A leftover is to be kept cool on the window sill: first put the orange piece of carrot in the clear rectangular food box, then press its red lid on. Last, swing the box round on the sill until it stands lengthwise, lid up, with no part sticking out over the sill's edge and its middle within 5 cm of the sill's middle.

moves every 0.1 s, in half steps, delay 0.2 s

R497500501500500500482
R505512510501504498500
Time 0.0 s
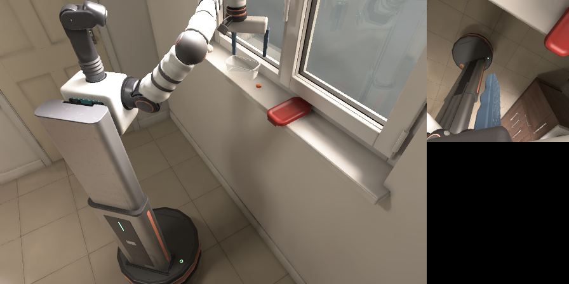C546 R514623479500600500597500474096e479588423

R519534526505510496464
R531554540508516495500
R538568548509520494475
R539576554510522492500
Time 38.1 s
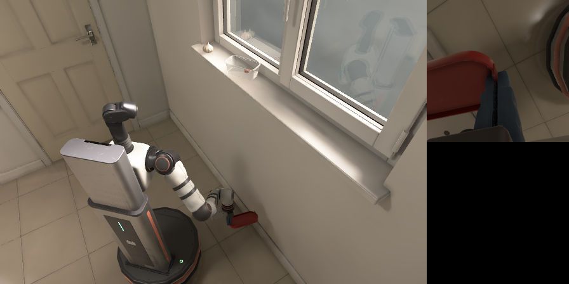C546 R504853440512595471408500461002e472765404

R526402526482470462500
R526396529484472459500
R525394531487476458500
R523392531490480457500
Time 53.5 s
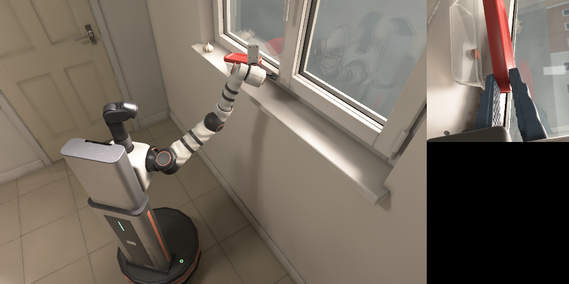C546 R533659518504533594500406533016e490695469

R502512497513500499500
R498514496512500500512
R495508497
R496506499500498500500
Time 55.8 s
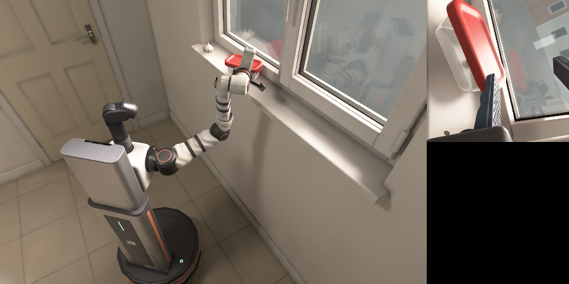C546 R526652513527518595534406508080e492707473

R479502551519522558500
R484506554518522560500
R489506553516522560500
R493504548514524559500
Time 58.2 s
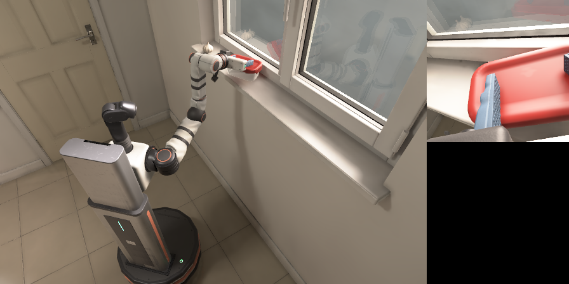C546 R518660539553533578583500444080e469706495

R502518501
hold
hold
R502520501
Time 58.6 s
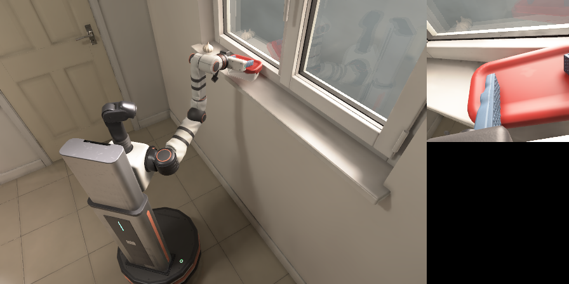C546 R518660539553533578583500444080e470707495

hold
hold
R504514498495502508500
R508508491495506508500
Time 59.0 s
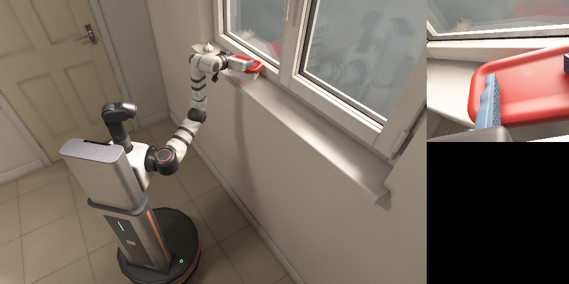C546 R518660539553532579583499444080e470707495

R518506476495510508500
R528506461496516507500
R536506449496520507500
R540506442496522507500
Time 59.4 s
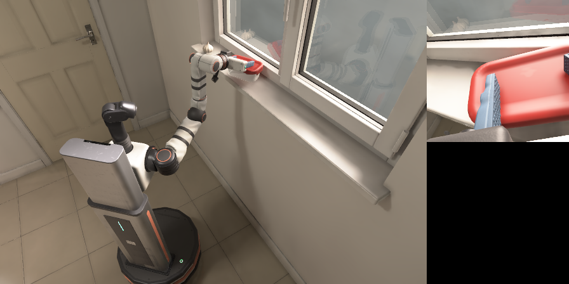C546 R521660534557535574579500439080e470705494

R542506439497524505500
R542506439498524506500
R542506439498524506500
R543506437498524506500
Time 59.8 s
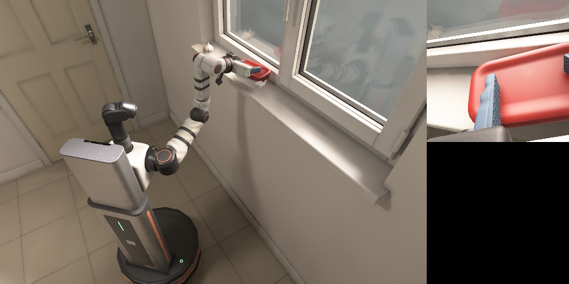C546 R529660523567537565570500428080e474704492

R542506439498524506500
R539506444498522506500
R532506454499518504500
R521506468499514504500
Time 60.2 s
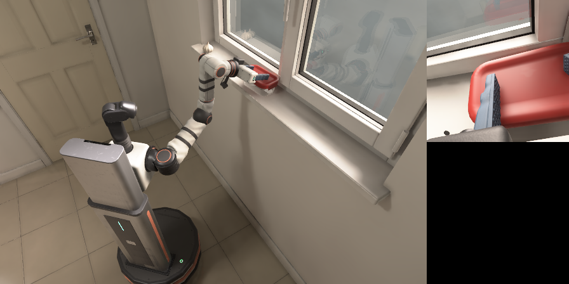C546 R538660511576539553557500418080e478702488

R512506482
hold
hold
hold
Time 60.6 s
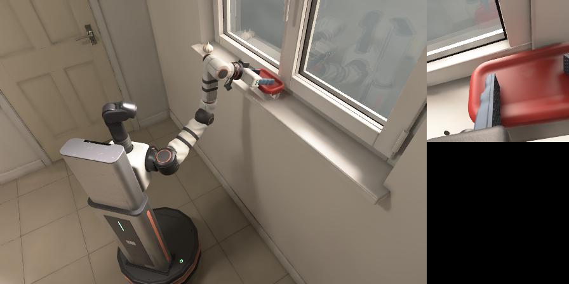C546 R542660505579539547551500414080e479702487

R498482496
R494462491501502503506
R475448476501504496500
R456444464498504489512
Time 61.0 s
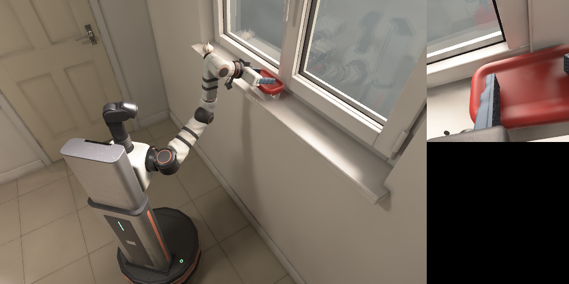C546 R542656504579540546550501413080e477697486

R448446455496504488500
R451452451494506487504
R457460456497504486500
R462466466498502489500
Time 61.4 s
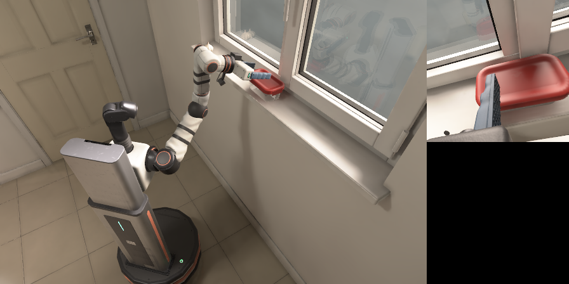C546 R531644493585533541546493412096e470689486

R479480481
R492494495498502499500
hold
hold
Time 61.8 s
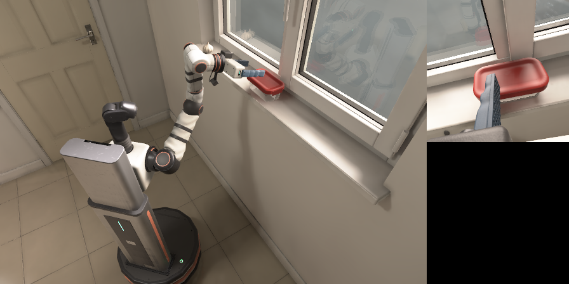C546 R527640490586531540545490411096e467686486

hold
hold
hold
hold
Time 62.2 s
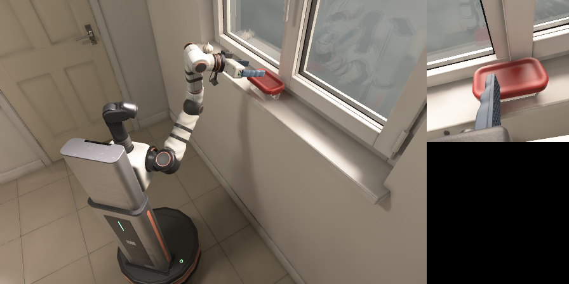C546 R527640490586531540545490411096e467686486

hold
hold
hold
hold
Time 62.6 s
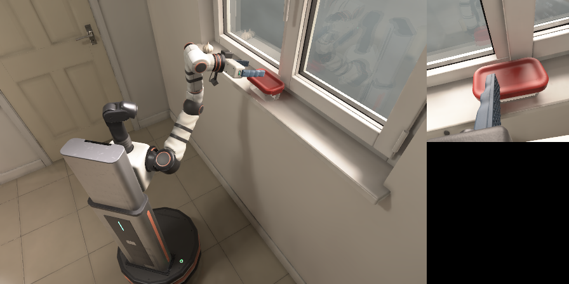C546 R527640490586531540545490411096e467686486

hold
hold
hold
hold
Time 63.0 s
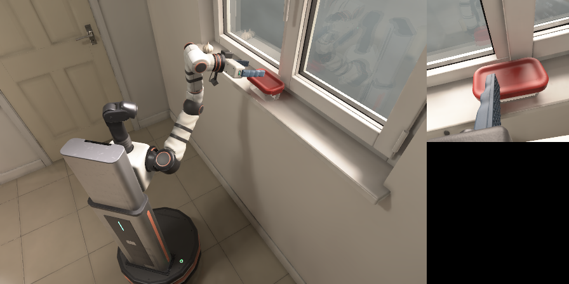C546 R527640490586531540545490411096e467686486

done
